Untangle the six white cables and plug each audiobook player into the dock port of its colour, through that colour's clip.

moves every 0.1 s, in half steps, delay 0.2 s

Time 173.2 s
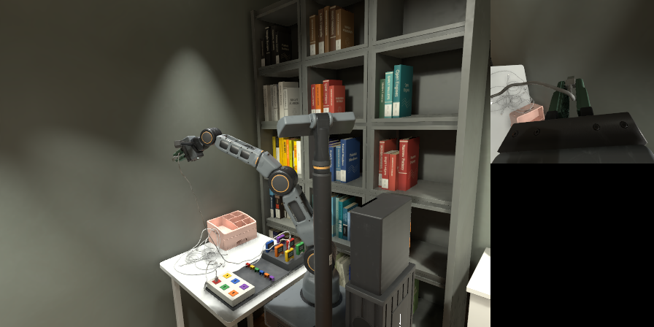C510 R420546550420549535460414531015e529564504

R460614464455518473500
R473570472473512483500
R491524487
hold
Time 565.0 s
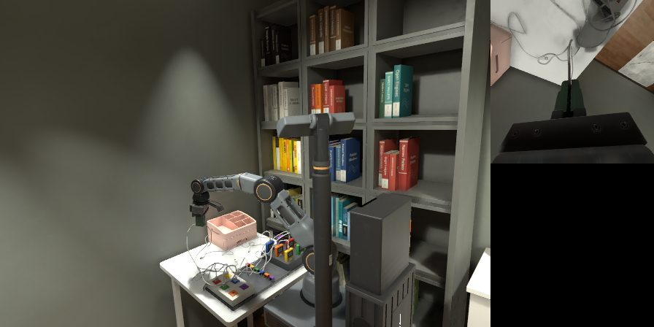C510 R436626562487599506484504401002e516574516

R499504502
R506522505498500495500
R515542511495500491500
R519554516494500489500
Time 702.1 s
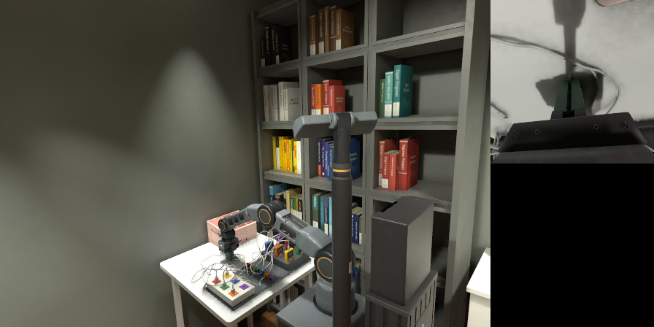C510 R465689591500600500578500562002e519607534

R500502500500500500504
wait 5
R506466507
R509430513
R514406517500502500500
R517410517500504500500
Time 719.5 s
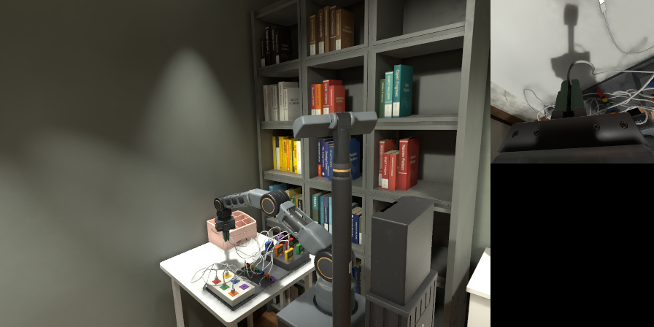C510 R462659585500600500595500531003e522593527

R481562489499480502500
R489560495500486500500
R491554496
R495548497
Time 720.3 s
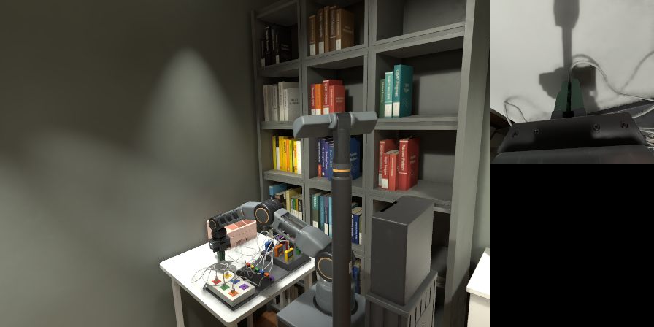C510 R455683580501600500588500547003e515603528

R498510499
hold
hold
hold
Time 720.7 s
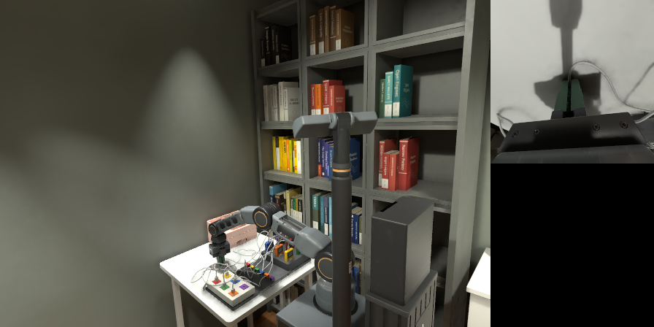C510 R454688580500600500588500547003e514607528

R502500501500500500537
hold
hold
hold
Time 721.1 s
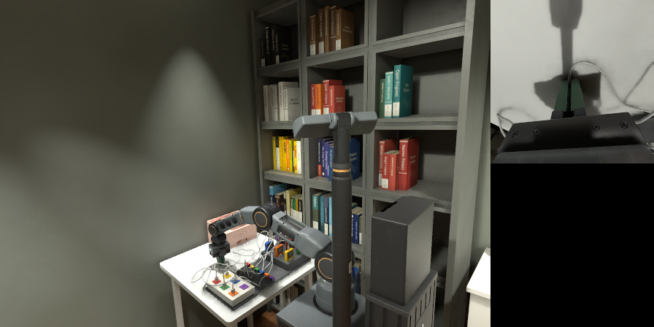C510 R454688580500600500588500547003e514607528

hold
hold
hold
hold
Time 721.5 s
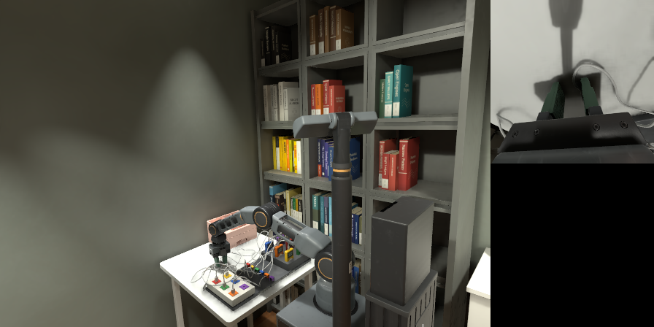C510 R455689580500600500588500547039e514607528

R500480500
R500448500
R500422500
R500414500
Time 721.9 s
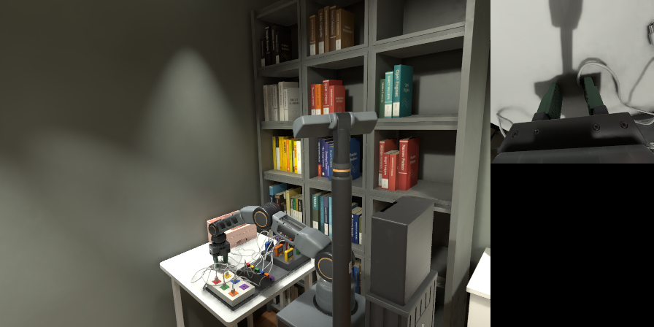C510 R455687580500600500588500547040e514606528

R500418500
R500416500
R500416500
R500416500
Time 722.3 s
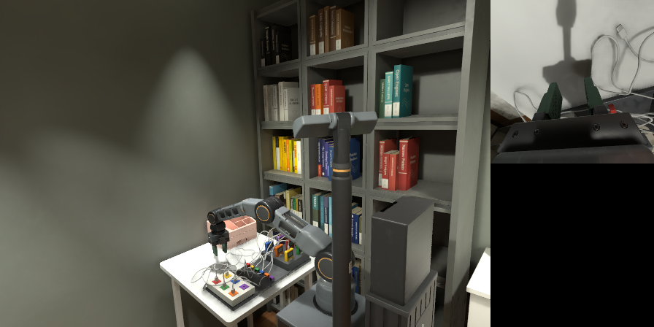C510 R455671580500600500588500547040e516599526

R500436500
R500466500
hold
hold
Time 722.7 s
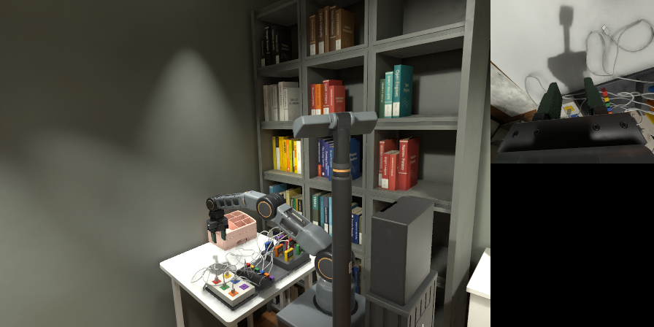C510 R455654580500600500588500547040e518595524

hold
hold
R505502503500504500494
R533510515500526500500
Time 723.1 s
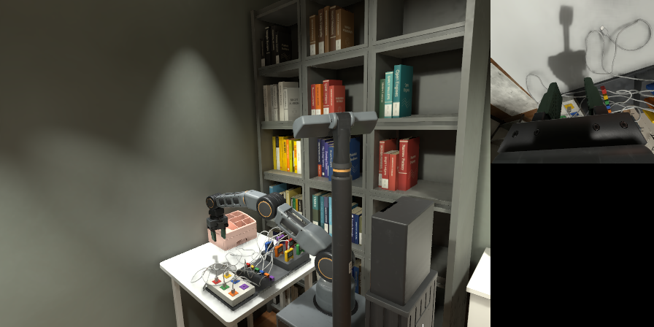C510 R455653580500600500588500547040e518595524

R564518529500552500500
R577522534500576500500
R573522532500590500494
R570520530500598500500
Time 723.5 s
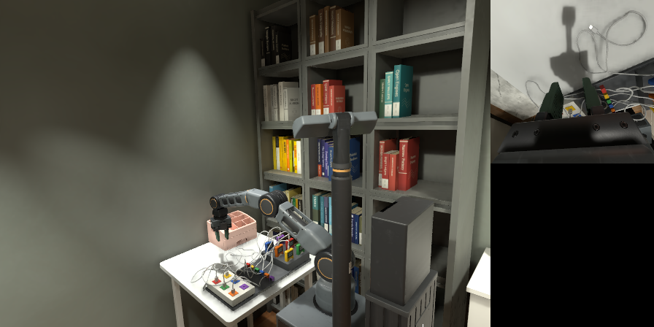C510 R461655583500600500595500530034e522592525

R570520530500598500494
R566524528500598500500
R561534526501600498496
R545548521501598498500
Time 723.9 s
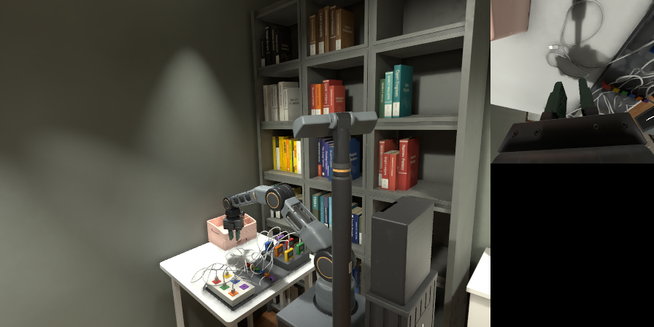C510 R476660589500600499593500464022e529587527

R533564515500598500500
R527572513500592500500
R526570510502580501500
R519552507503548499500
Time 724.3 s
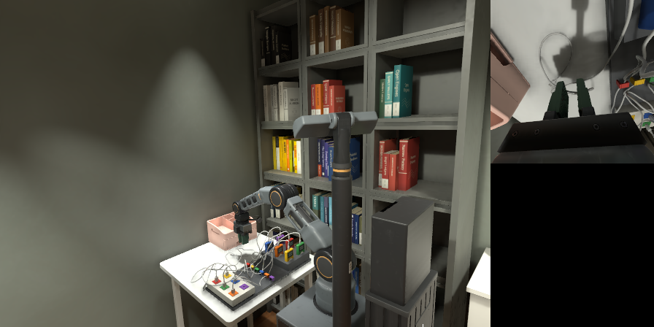C510 R486669594500600499548499412018e532588531

R511534505
R505516504500502500500
hold
hold
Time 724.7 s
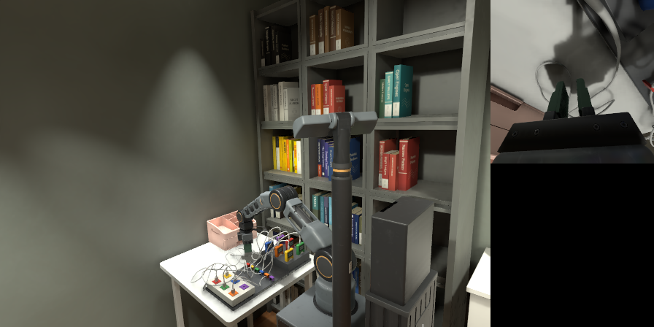C510 R490681596500600500512500401018e532591534

hold
R499516502
R499534506
R499540506
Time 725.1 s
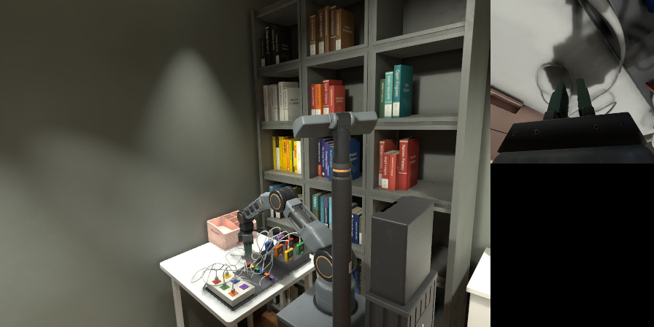C510 R490682596500600500512500401018e532592534

R499530502
R500514500
R500506500
R500502500500500500492
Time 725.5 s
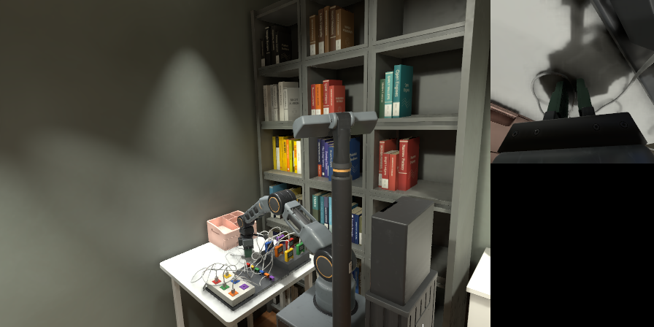C510 R490689597500600500512500401018e531596536

hold
hold
R500502500500500500494
R500502500500500500496
R500502500500500500497
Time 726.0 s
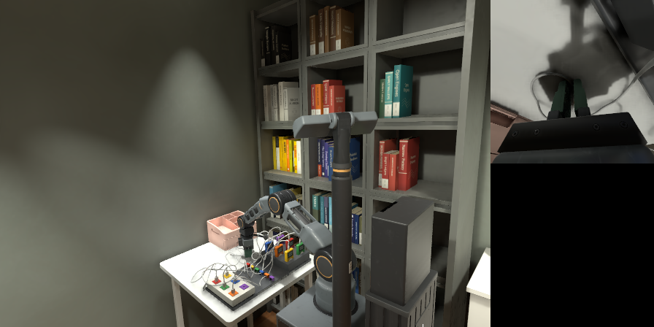C510 R490689597500600500512500401010e531596536

hold
hold
hold
hold
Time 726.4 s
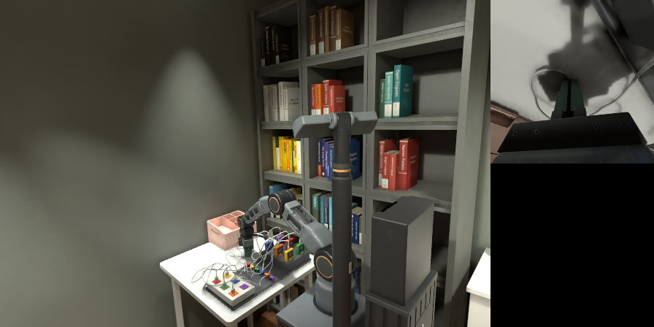C510 R490689597500600500512500401003e531596536

hold
R511478505
R520454509
R526436514
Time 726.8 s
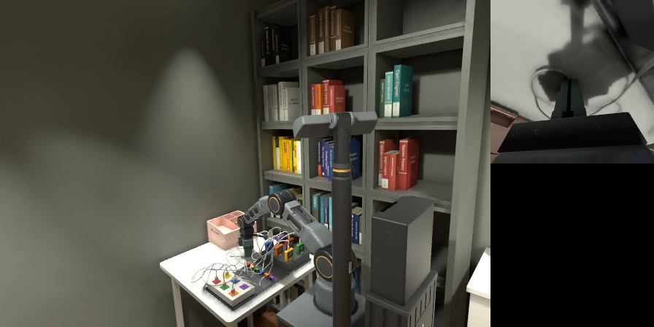C510 R490689597500600500512500401003e532595536

R524432520
R520428523
R513426519
R499426511
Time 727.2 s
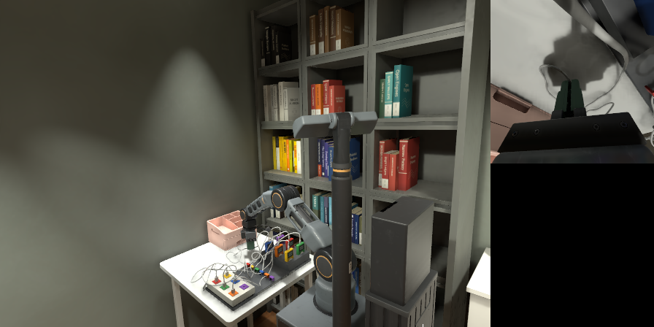C510 R494678600500600500512500401003e535590535

R486426502
R478424496
R478428494
R486454498
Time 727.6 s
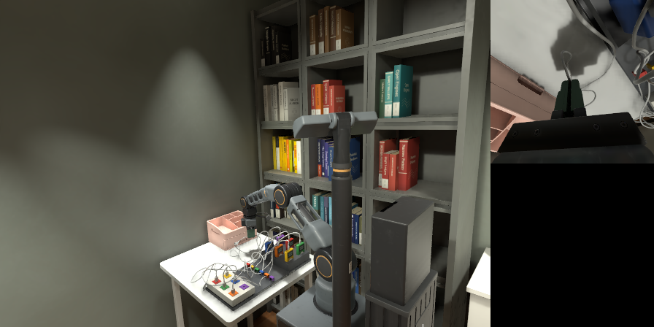C510 R495662602500600500512500401003e537587533

R494482499
hold
hold
hold
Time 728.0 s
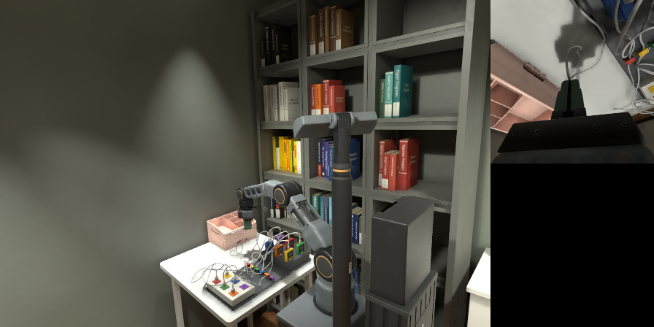C510 R492652602500600500512500401003e537585531

hold
hold
hold
hold
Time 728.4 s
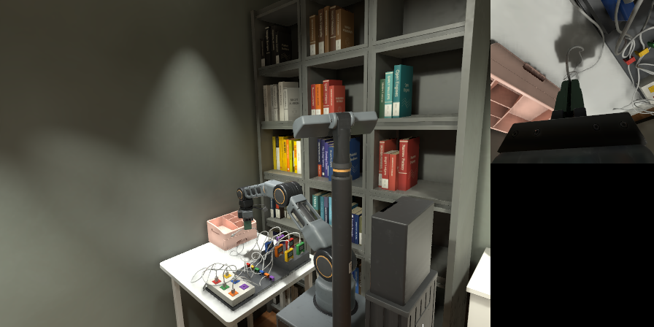C510 R492652602500600500512500401003e537585531

R491454496502498501500
R484408492505496503500
R478380490510496507500
R477384492514496509500
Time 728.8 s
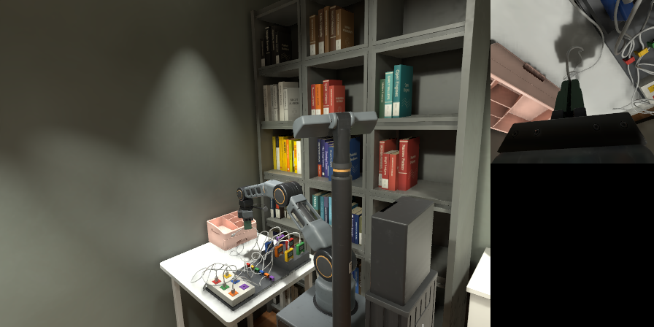C510 R491650601500600500512500401003e537585531

R475386493518496513500
R475386493522496515500
R474386495524494515500
R472384494524494515500
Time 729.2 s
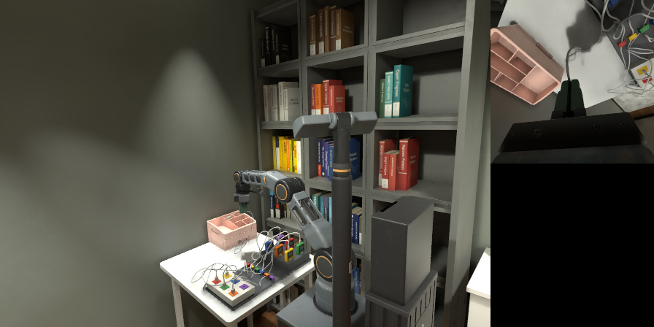C510 R486625599493599510515511402003e538578525

R471386491521494516500
R471386491521494516500
R470386493527494522500
R466386493532494526500
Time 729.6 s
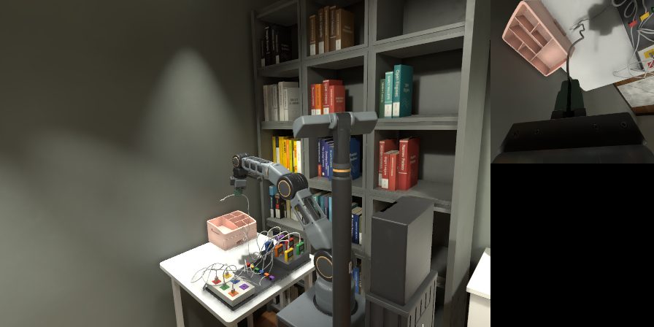C510 R481601598481595525517528406003e540574519

R467382491537494530500
R467386491537494530500
R467394491537494530500
R470408493532494526500
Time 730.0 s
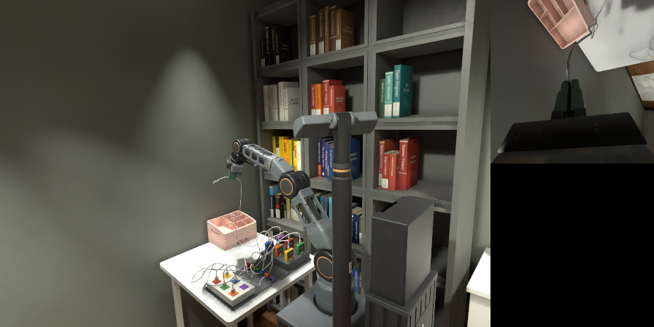C510 R474577596464583544514551415003e541570514

R482440496521496516500
R492472498
hold
hold
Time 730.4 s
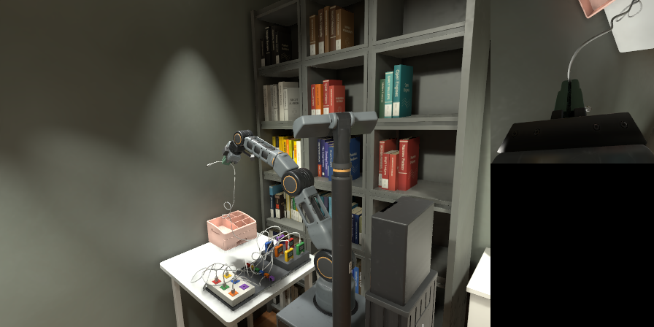C510 R469558594449564558506569428003e543567509

hold
hold
R500500500
hold
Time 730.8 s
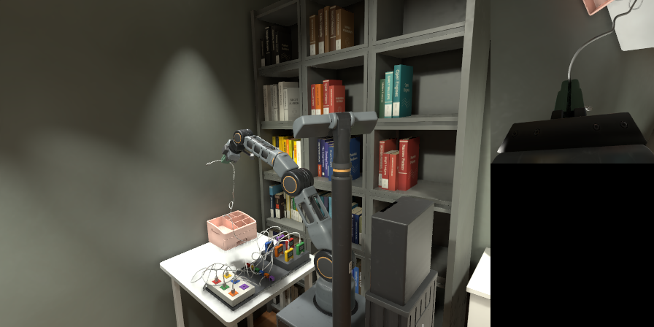C510 R468557594449563558506570429003e543567510

hold
hold
hold
hold
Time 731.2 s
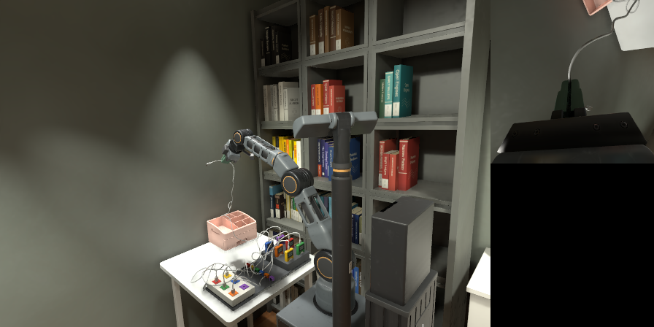C510 R468557594449563558506570429003e543567510

hold
hold
R536506528499508497500
R572512553497516497500
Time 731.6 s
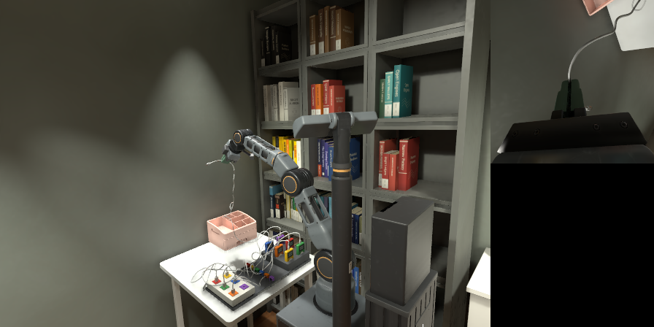C510 R468557594449563558506570429003e543567510

R592516569496518494500
R588520567496518494500
R582532565493516490500
R577546562487514485500
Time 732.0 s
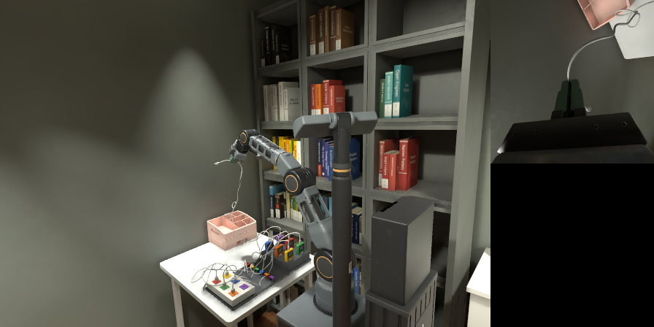C510 R480560603455565561501569427003e546567512

R558564551482510483500
R535582538478506481500
R514596522475500482500
R500608509471496482500
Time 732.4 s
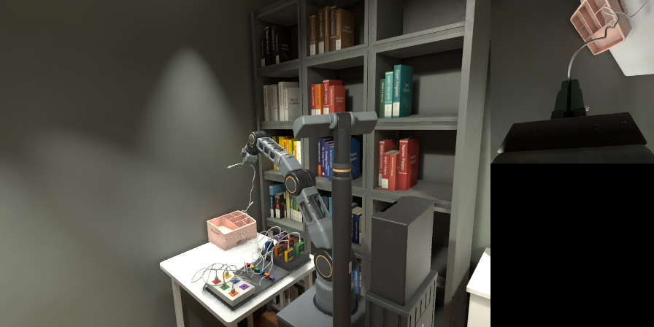C510 R495569616468574559500562422003e547572521

R491612500469494481500
R485612495469492481500
R479610488471490482500
R475606482473488483500
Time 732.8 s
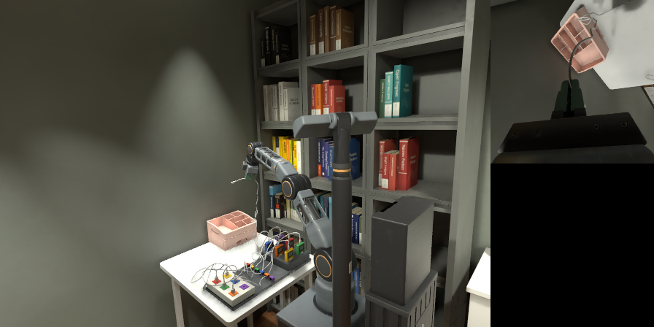C510 R496590619478588543509545411003e544578528

R468600474474486484500
R462598469474486484500
R454592461476484485500
R450586455480482486500
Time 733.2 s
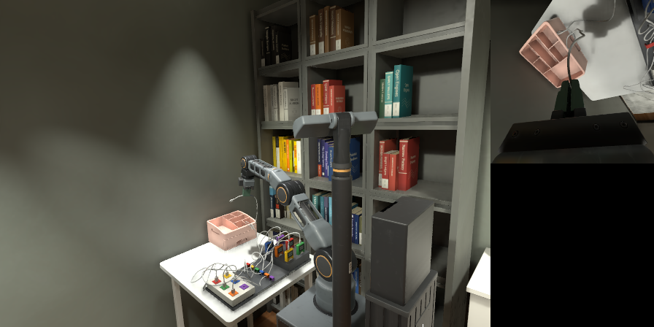C510 R491612615487596523521525406003e539585533

R448582451484480488500
R448580451485480491500
R446580451488480492500
R447580449492482494500
